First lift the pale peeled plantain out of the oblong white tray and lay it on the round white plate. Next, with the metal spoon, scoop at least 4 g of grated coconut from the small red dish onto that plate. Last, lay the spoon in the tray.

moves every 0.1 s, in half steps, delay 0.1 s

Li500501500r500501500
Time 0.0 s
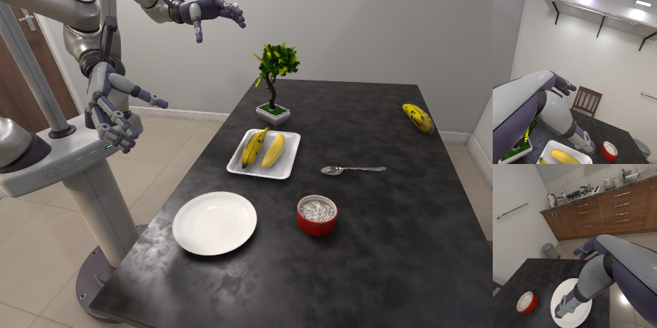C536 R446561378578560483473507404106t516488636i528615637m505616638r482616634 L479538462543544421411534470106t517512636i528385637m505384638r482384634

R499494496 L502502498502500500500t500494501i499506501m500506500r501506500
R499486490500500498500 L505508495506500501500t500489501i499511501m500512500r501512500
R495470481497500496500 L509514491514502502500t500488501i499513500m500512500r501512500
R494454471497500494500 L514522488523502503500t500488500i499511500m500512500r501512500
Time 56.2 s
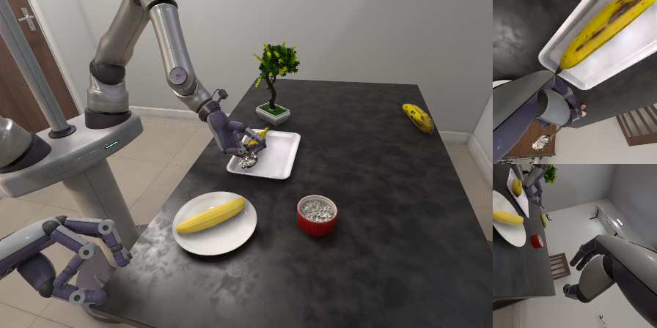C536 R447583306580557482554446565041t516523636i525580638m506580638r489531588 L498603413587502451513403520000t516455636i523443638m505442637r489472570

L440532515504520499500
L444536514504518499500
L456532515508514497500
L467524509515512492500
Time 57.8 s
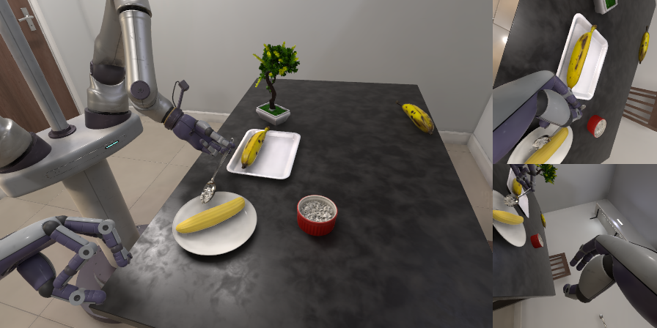C536 R447583306580558482554446565041t516523636i525580638m506580638r489531588 L480600411579511439472418450000t516455636i523443638m506442637r489472570

L488468473527508476500
L488470472526508474500
L487470470526510474500
L487470470527512476500
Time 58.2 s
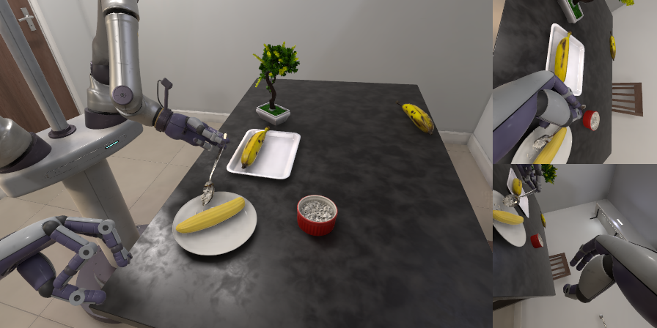C536 R447583306580558482554446565041t516523636i525580638m506580638r489531588 L477594405576509436454437437000t516455636i523443638m505442637r489472570

L485470466527512476500
L485474464527512478500
L482476462527512478500
L482476462527512478500i498522489m500512493
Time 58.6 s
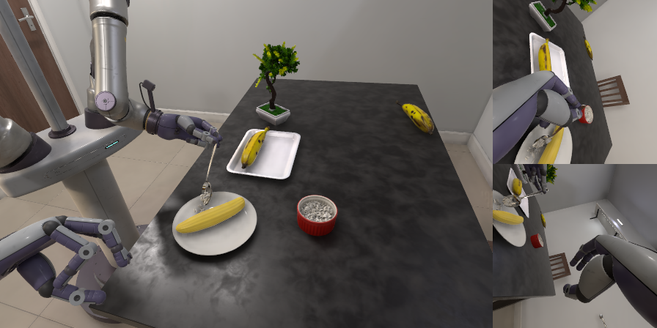C536 R447583306580558482554446565041t516523636i525580638m505580638r489531588 L474588397571511431439460431000t516455636i523443638m506442637r489472570

L480478459529512479500
L479482457530512481500
L479486455532510481500
L479490455532508481500
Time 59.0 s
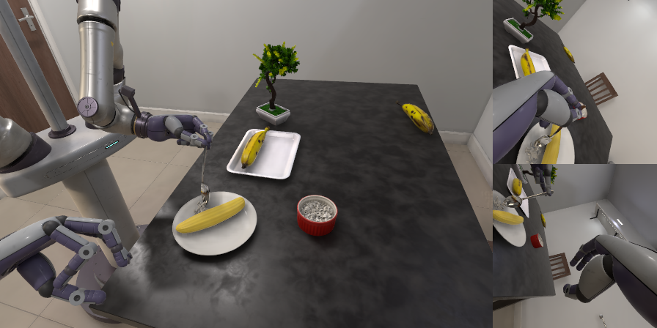C536 R447583306580558482554446565041t516523636i525580638m506580638r489531588 L469584388567517428429487431000t516455636i523443638m506442637r489472570

L477492453532506483500
L475496453532504483500
L475498451532504483500
L477500455530504483500
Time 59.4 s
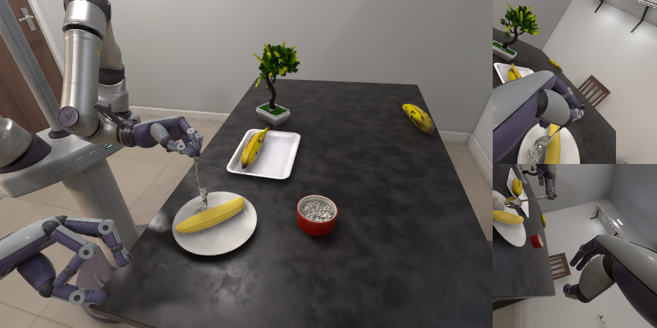C536 R447583306580558482554446565041t516523636i525580638m505580638r489531588 L464583377567526431427513433000t516455636i523443638m505442637r489472570

L480500461526502486500
L486496472521502489500
L491488481513502494500
L497480490506502497500
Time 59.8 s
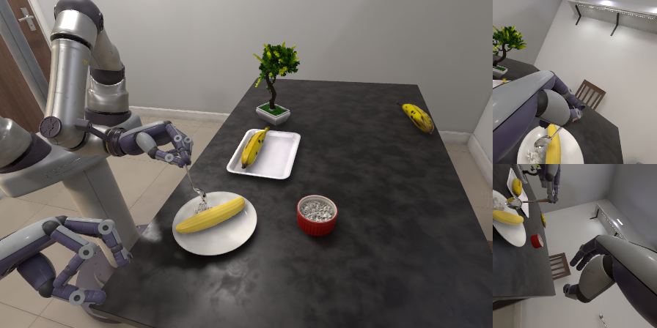C536 R447583306580558482554446565041t516523636i525580638m505580638r489531588 L460582371569532435427530438000t516455636i523443638m505442637r489472570

L506468497500500498500
L519460505494498501500
L540458512487496506500
L561462515483494507500
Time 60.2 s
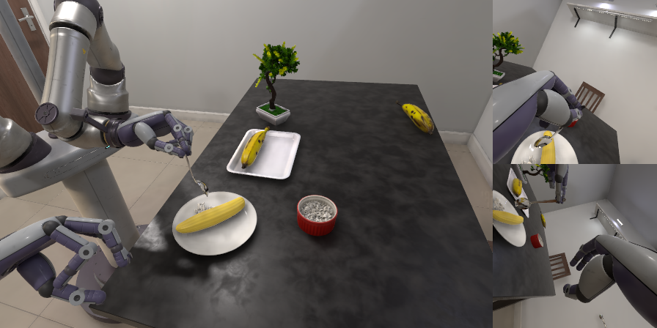C536 R447583306580558482554446565041t516523636i525580638m506580638r489531588 L465574371569530434428526436000t516455636i523443638m506443637r489472570

L580472520477490507500
L593482525471488510500
L603490525469488511500
L601496525469488511500
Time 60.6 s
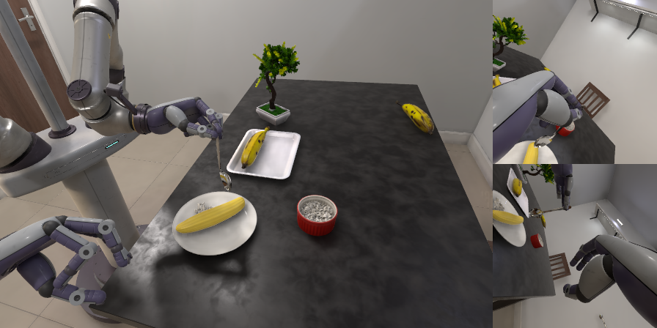C536 R447583306580557482554446565041t516523636i525580638m505580638r489531588 L485570376573522435432507427000t516455636i523443638m505442637r489472570

L601502527469486511500
L603506527470486513500
L603510525470488513500
L603514525469488511500
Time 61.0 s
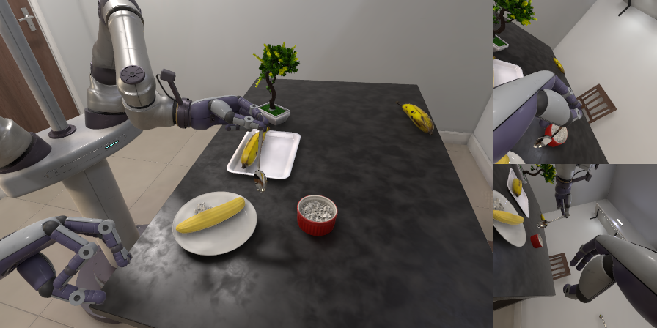C536 R447583306580558482554446565041t516523636i525580638m505580638r489531588 L507570382578514439441483421000t516455636i523443638m506442637r489472570

L601520525471488510500
L597524526471488510500
L586522522473490510500
L571522518479492509500
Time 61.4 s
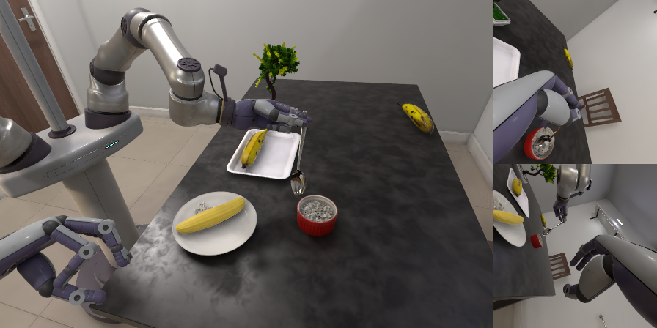C536 R447583306580558482554446565041t516523636i525580638m505580638r489531588 L529575387583507444450462422000t516455636i523443638m505442637r489472570

L550518513485494506500
L531512507490496503500
L514506502
hold
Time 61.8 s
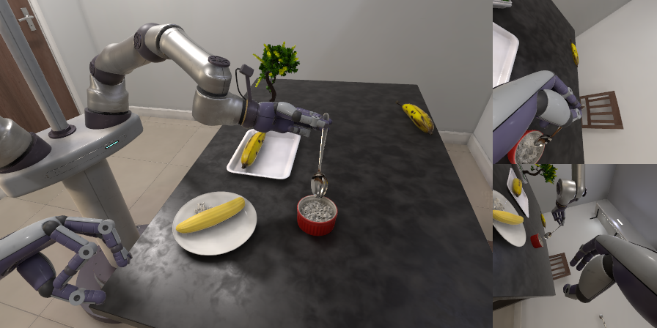C536 R447583306580558482554446565041t516523636i525580638m505580638r489531588 L537578389584505446454454424000t516455636i523443638m506442637r489472570

hold
L500498500
hold
hold
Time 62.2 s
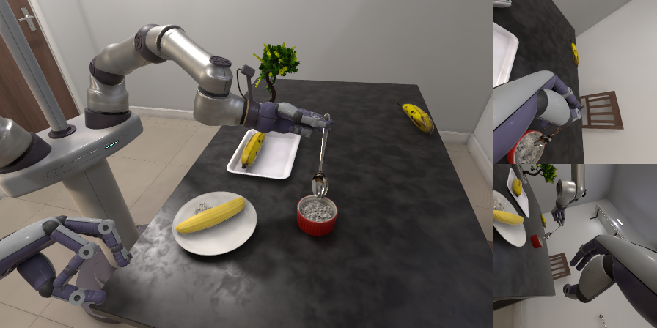C536 R447583306580558482554446565041t516523636i525580638m506580638r489531588 L537577389584505446454454424000t516455636i523443638m505442637r489472570

L500510500
L500522502
L500538502t504472487m500512494
L500548502498500500500
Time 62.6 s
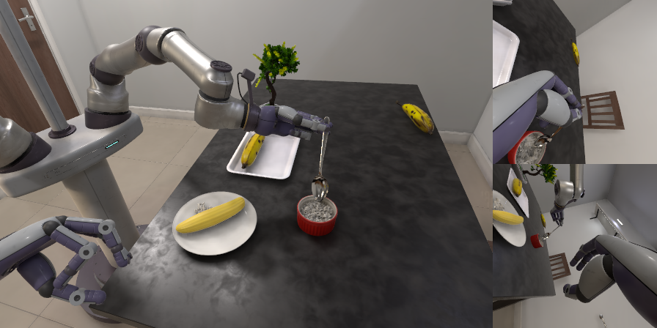C536 R447583306580558482554446565041t516523636i525580638m506580638r489531588 L537582389584505446454454424000t516455636i523443638m505442637r489472570

L500550502496500501500
L501546504494498501500
L501542506490496503500
L499536508485494506500
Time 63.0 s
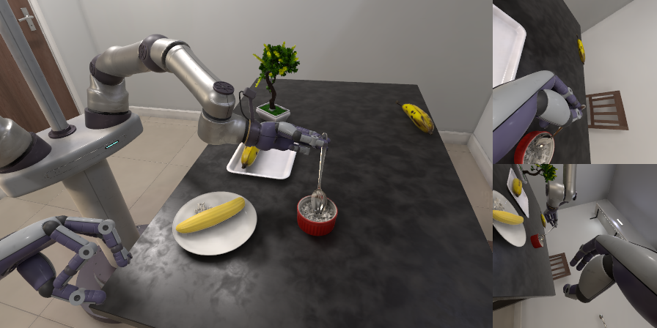C536 R447583306580558482554446565041t516523636i525580638m505580638r489531588 L537592390585504447456450425000t516455636i523443638m506443637r489472570

L497532509479490509500
L495532509475488510500
L493528507475486510500
L493528505475486510500
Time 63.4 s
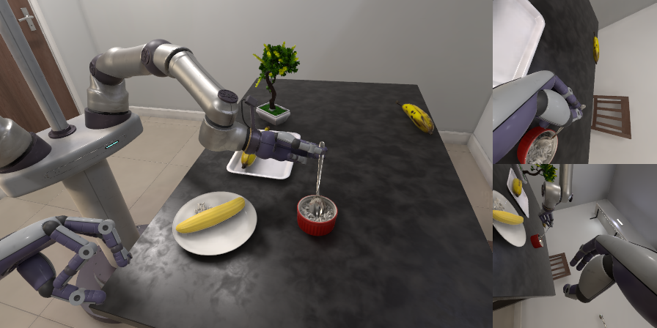C536 R447583306580558482554446565041t516523636i525580638m506580638r489531588 L536599393589501455466435432000t517455636i523443638m506443637r489472570

L493526505475486510500
L493526505477486511500
L490524503477486511500
L491522505479488509500
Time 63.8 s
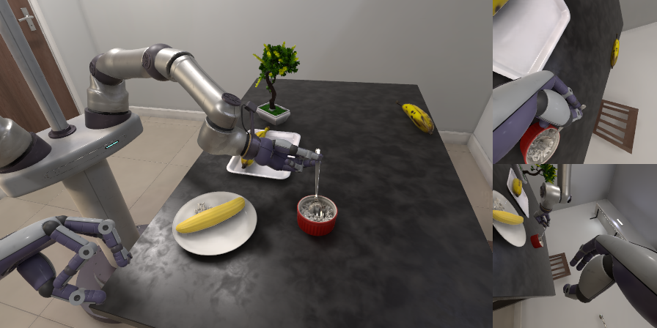C536 R447583306580558482554446565041t516523636i525580638m505580638r489531588 L535605394594501465479421442000t517455636i523443638m505443637r489472570

L493518509481490509500
L494516511481490509500
L494516511483490507500
L494514511483492507500
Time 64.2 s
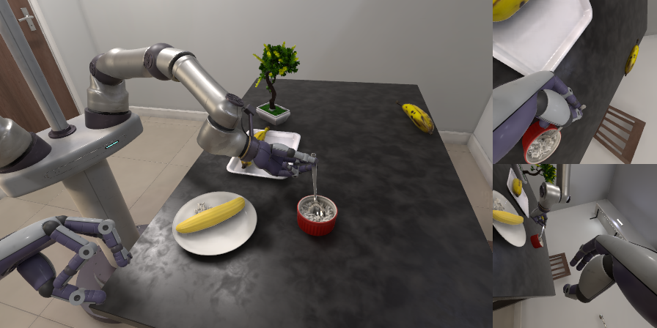C536 R447583306580558482554446565041t516523636i525580638m505580638r489531588 L533608396596502472488413453000t516455636i523443638m505443637r489472570

L492512513483492509500
L490510516481490509500
L490510516479488509500
L490506514477488509500
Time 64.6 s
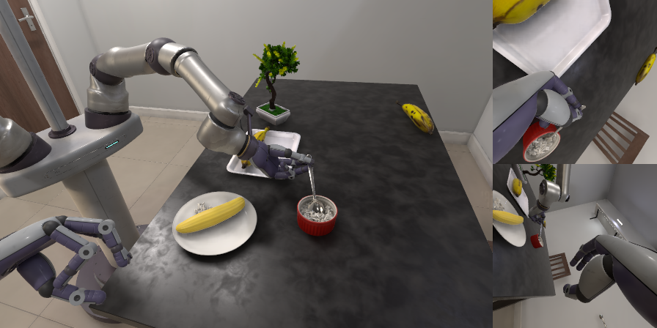C536 R447583306580558482554446565041t516523636i525580638m505580638r489531588 L531611400598505479497406465000t516455636i523443638m505443637r489472570

L490506514473490510500
L490504516469490509500
L494502513467494507500
L495500509466496505500
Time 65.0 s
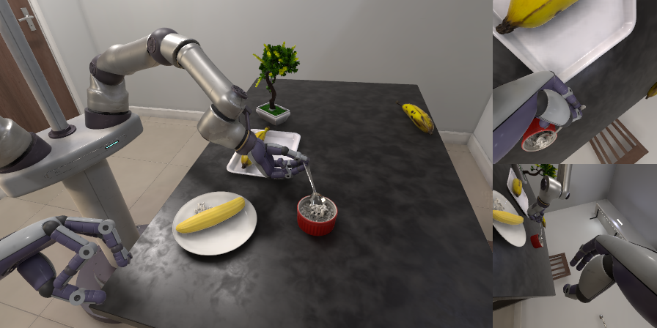C536 R447583306580558482554446565041t516523636i525580638m505580638r489531588 L529612403599507484505401487000t516455636i523443638m505443637r489472570

L499500508466498501500
L501502508464500499500
L501502506464500499500
L501502504465500499500
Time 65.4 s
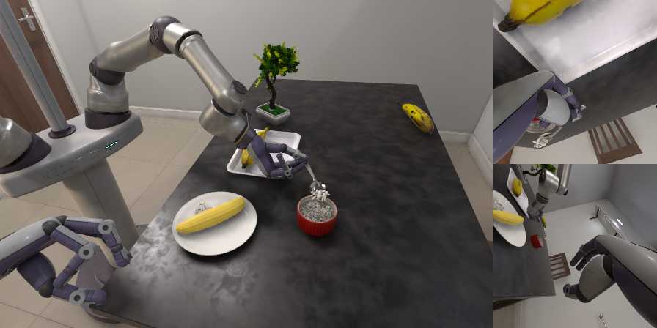C536 R447583306580558482554446565041t516523636i525580638m506580638r489531588 L529612405599503484505401514000t516455636i523443638m506443638r489472570

L500502502474502500500
L500500502482500501500
hold
L500502500498500500500
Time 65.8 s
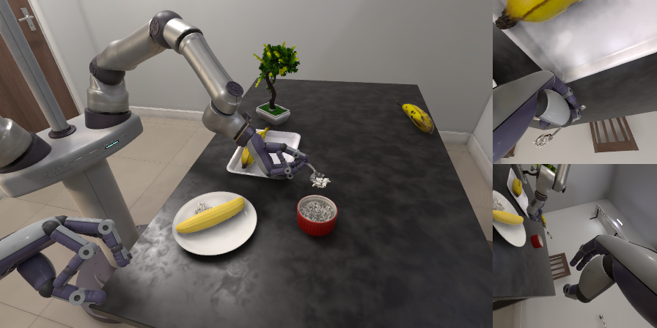C536 R447583306580558482554446565041t516523636i525580638m506580638r489531588 L529612405599501484505404528000t516455636i523443638m505443638r489472570

hold
L500500500
hold
hold
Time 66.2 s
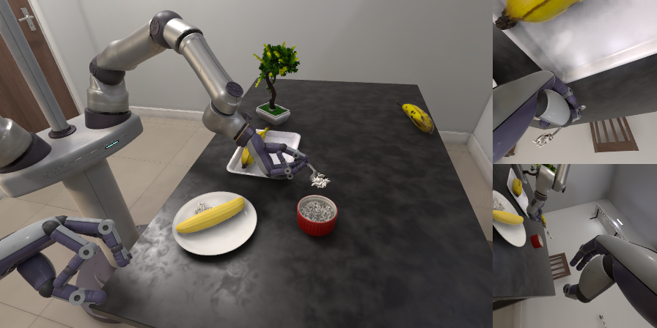C536 R447583306580558482554446565041t516523636i525580638m505580638r489531588 L529612405599501484506404528000t516455636i523443638m506443638r489472570

hold
hold
hold
hold
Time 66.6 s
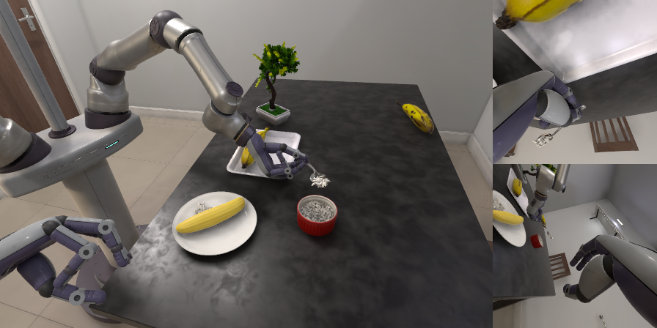C536 R447583306580558482554446565041t516523636i525580638m505580638r489531588 L529612405599501484505404528000t516455636i523443638m506443638r489472570

L494494501500502500500
L486486504500504500500
L473476508500508500500
L461470510502512500500
